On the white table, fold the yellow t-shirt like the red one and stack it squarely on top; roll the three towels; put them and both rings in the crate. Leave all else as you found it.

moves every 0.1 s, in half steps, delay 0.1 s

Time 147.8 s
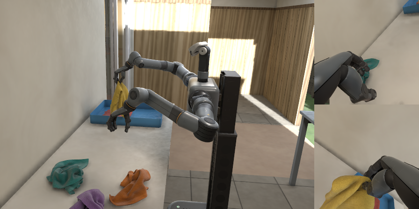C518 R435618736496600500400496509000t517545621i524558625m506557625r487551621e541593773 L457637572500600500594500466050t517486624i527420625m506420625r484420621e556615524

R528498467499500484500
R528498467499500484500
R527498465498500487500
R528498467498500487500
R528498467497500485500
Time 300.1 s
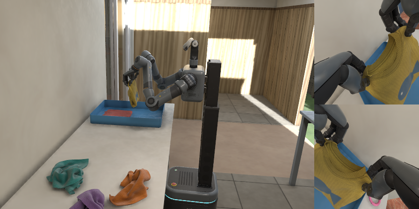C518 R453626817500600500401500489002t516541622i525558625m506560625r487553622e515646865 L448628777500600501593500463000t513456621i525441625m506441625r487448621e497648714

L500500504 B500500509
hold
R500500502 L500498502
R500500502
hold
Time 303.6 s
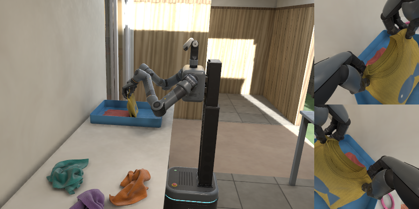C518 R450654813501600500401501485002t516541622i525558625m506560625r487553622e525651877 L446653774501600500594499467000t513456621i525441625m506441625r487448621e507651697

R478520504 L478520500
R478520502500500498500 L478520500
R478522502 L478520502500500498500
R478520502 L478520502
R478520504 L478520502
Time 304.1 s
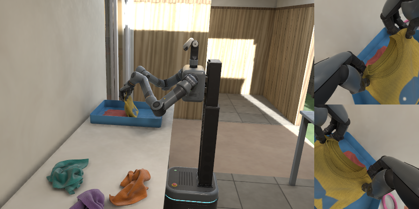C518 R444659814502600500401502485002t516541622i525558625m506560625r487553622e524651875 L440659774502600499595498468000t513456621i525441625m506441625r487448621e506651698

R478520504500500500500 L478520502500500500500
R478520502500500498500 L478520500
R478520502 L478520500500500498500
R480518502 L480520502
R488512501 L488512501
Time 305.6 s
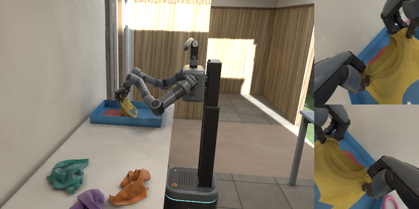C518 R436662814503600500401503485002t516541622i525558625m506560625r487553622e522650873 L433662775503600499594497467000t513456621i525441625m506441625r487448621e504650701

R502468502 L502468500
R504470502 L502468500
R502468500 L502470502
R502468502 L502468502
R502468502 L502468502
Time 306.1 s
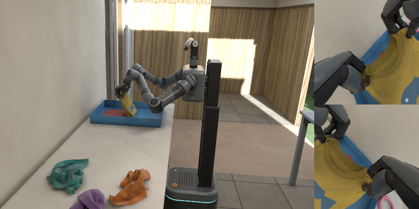C518 R437654815503600500401503485002t516541622i525558625m506560625r487553622e519647873 L433653776503600499594497467000t513456621i525441625m506441625r487448621e501647702

R502468502 L502468502
R502470502 L502470502
hold
R498498502 L498498500
L496504500
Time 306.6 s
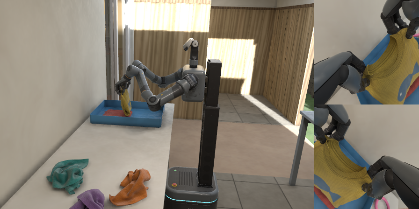C518 R437647815503600500401503485002t516541622i525558625m506560625r487553622e517644873 L434646776503600499594497467000t513456621i525441625m506441625r487448621e499644704

R498504502 L496504502
R498504502 L496502502
R498504502 L496502502
R498504502 L496504502
R496504502 L496506500
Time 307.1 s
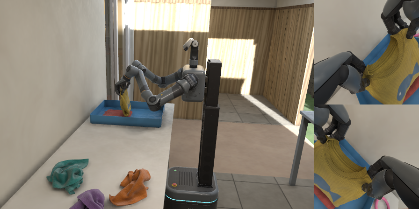C518 R437648816503600500401503485002t516541622i525558625m506560625r487553622e517644873 L433647777503600499594497467000t513456621i525441625m506441625r487448621e499644704

R496508502 L496508500
R496512500 L496512500
R496516500 L496514500
R494516501 L494514499
R494514503 L494516499
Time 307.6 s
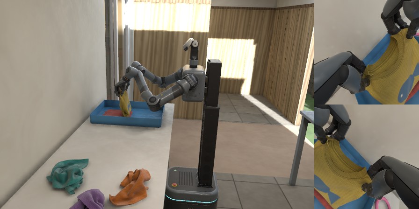C518 R435650816503600500401503485002t516541622i525558625m506560625r487553622e518645873 L431650777503600499594497467000t513456621i525441625m506441625r487448621e499644704

R494514501 L494516501
R494514501 L496514500
R494514501 L494514501
R492516501 L492516501
R488518501 L488516501
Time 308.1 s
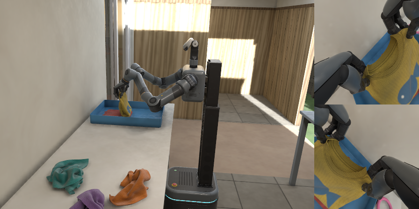C518 R434655816503600500401503485002t516541622i525558625m506560625r487553622e518646872 L430654777503600499594497467000t513456621i525441625m506441625r487448621e500646704

R486518503502500498500 L486518499
R486518503 L486518501
R484516502 L486518501498500498500
R486516501 L486516501
R486518503 L486516501
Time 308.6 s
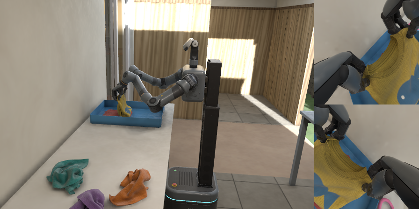C518 R430659817504600501401504485002t516541622i525558625m506560625r487553622e518647871 L426659777504600498594496467000t513456621i525441625m506441625r487448621e500646705

R486518501 L486518499
R486518501 L486518499
R486516501500500498500 L486518501e498496500
R486518503 L486518501
R486516503 L486516499500500498500
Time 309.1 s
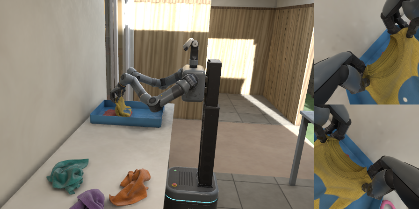C518 R426664817505600501401505485002t516541622i525558625m506560625r487553622e517647870 L422664778504600498594495467000t513456621i525441625m506441625r487448621e499646707

R492510503 L492510499
R498502500 L498502500
hold
hold
R500500500
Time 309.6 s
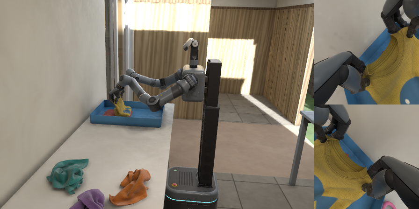C518 R424667817505600501401505485002t516541622i525558625m506560625r487553622e517647869 L420666778505600498594494467000t513456621i525441625m506441625r487448621e499646707

hold
hold
R500500500 L500500500
R494508501 L494508501
R488518501 L488518499
R484522500500500498500 L486524499500500498500
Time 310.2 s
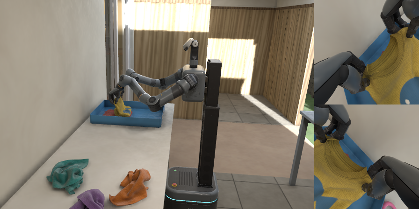C518 R424667817505600501401505485002t516541622i525558625m506560625r487553622e517647869 L420667778505600498594494467000t513456621i525441625m506441625r487448621e499646708

R484522500 L486524499
R484520502500500498500 L486522499
R484520502 L486522499500500498500
R484520500502498498500 L486522499
R484522500 L486522499
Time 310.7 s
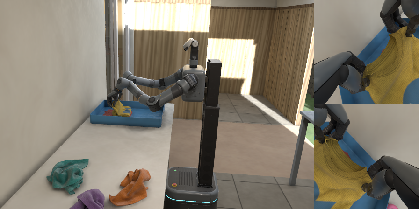C518 R419673817507600501401507485002t516541622i525558625m506560625r487553622e515647866 L416673778507600498594493467000t513456621i525441625m506441625r487448621e499646710

R484522502500500498500 L488524499498500498500
R486520501 L488522499
R486520501500500498500 L488520499
R488520501 L490520499500500498500
R488518501 L490518499
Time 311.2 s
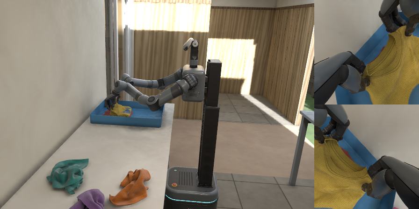C518 R416679817509600501402509485002t516541622i525558625m506560625r487553622e513647863 L413678778508600497594491467000t513456621i525441625m506441625r487448621e498646712

R488518501502500498500 L490518501500500498500
R488518501 L490518501
R488520499500500498500 L490518499498500498500
R488520501500500498500 L492518499
R488518501500500498500 L492518501500500498500
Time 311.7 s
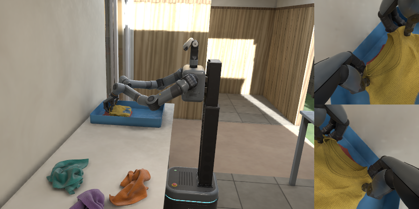C518 R412684817511599502402511485002t516541622i525558625m506560625r487553622e511646860 L410684778511599496594489467000t513456621i525441625m506441625r487448621e497646715

R488518501500500498500 L490520499500500498500
R488520499500500498500 L490518499
R488520501502500498500 L492520499498500498500
R490518501502500498500 L492518499
R494512501 L494512501500500498500
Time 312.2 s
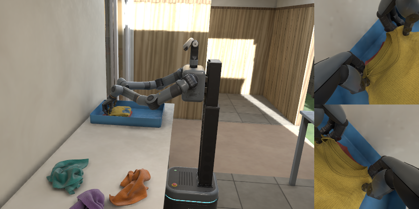C518 R409689817513599502402513485002t516541622i525558625m506560625r487553622e509645856 L407689778512599495594487467000t513456621i525441625m506441625r487448621e496646718

hold
hold
L500502498
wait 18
R498502502t505529486 L498502498500500502500t507474487
R496502502500500502500t504520491i499486494m500491496r500502500 L496500498t506483493i499515494m500508496r500498500
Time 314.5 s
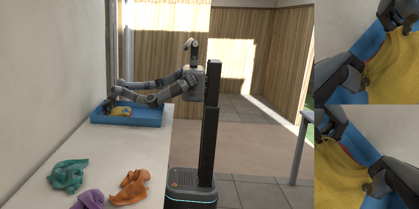C518 R408690817513599502402514485002t516541622i524558625m506560625r487553622e509645855 L406690778513599495593486467000t513456621i525441625m506441625r487448621e496645719

R496500502498500504500t502504499i500495498m500496498r500505500 L496500498500500504500t504499500i500506498m500503499r499494500
R496500502t501494502i500501500m500500499r499507499 L496500498t503509502i500500499m500500499r499493500
R496498502500500504500t501491502i500504500m500502500r499507499 L496500498502500504500t503513502i500497499m500497499r499492500
R496498500500500504500i500503500m500501499r500504500 L496496500502500504500t503510502i500499500m500498500r500497500
R496498500500500504500t500491500i501505500m500504500r500505500 L496496500500500504500t502511501i501495500m500495500r500495500
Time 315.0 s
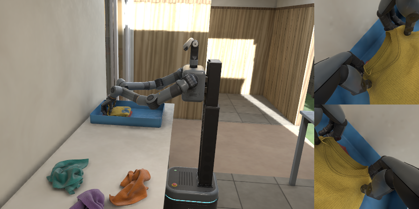C518 R407690818511599502402511485009t517535624i525560625m506561625r486559621e509645855 L405690778510599496594489467007t516464623i525440624m506441624r486441621e496646719

R496496500498500504500t500494500i500501500m500501500r500502500 L496496500500500504500i500497500
R492498501498500504500t500493499i500503500m500503500r500504500 L492498501502500504500t500506500i500496500m500496500r500495500
R488498501498500504500t500495500i500502500m500502500 L488498503502500504500t499501500
R484498500500500504500t500495500i500503500m500503500r500504500 L484498504502500504500i500497500m500497500r500497500
R484498502501500506500t500495500i500504500m500504500r500504500 L484498502500500504500t499500500i500497500m500497500r500497500
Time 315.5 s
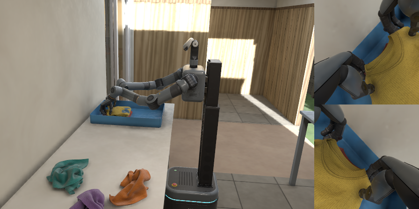C518 R405689818507600501401507485023t517525623i525565625m506564624r486565621e509645855 L403689778507600498594493467023t518474624i525435625m506435624r486435621e496646719

R486498501t500497500 L484498502501500506500m500497500
R486498501498500504500t500498500i500503500m500503500r500503500 L484498504503500506500t500502500i500498500r500497500
R484498500499500506500 L484498504502500504500i500498500m500498500
R484498500499500506500t500499500i500503500m500503500r500502500 L484498502502500504500t500502500i500498500m500498500r500498500
R484498502i500502500m500502500 L484498504501500506500t500502500i500498500m500497500r500498500
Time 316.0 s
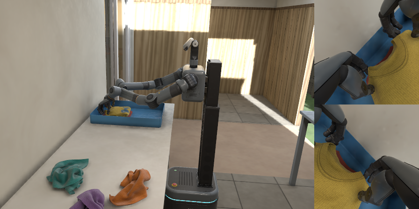C518 R401689818503600501401503485033t517520624i526569625m506569625r485570621e508644853 L399689779503600499594497467028t517475624i525431625m506431624r485431621e495644721

R486496503500500504500i500503500m500503500r500502500 L486496501501500506500t500502500i500498500r500498500
R495482507500500504500r500502500e499492512 L493484495t500503500i500498500m500498500r500498500
R505468512t500499499i500502500m500502500r500503500 L500468484i500498500r500498500
R510458517t499500500 L504460482t500503500i500497500m500498500r500498500
R512458517t500499500i500502500m500502500r500503500 L506460481m500498500r500498500
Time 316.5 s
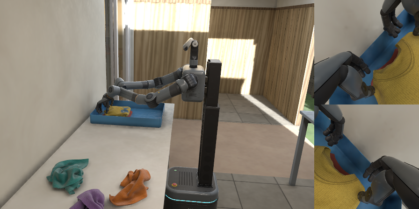C518 R398685819500600500401500484037t517519623i526573625m506573625r485573621e507642854 L396685778500600500594500467034t517478624i526428625m506428624r485428621e495643720

R509460515i500502500m500502500 L506462483t500503500i500498500m500497500r500497500
R514462517t500498500i500503500m500503500r500503500 L508460481i500498500
R531458525 L523458468500498500500t500503500i500497500m500497500r500497500e506496455
R549456533500502500500t500498500i500502500m500502500r500502500 L540456456
R560454536500504500500t500498500i500502500m500502500r500502500 L552454451500498498500t500503500i500497500m500497500r500497500
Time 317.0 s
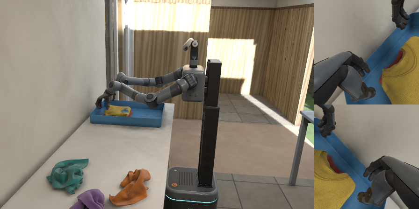C518 R402675825500600500401500485042t517518623i526576625m506576625r485577621e509641862 L399674772499600500595500468041t517482624i526425625m506424625r485424621e495642713

R562454536t500498500i500502500m500502500 L553454449500496498500r500498500
R562454536500504498500t500497500i500503500m500503500r500503500 L551456449t500503500i500497500m500497500r500497500
R560456536r500502500 L549458449500498498500i500498500
R560456536500502498500t500496500i500503500m500503500r500503500 L549456449500496498500t500504500i500497500m500497500r500497500
R562456536500502500500t500498500 L549456449t500502500
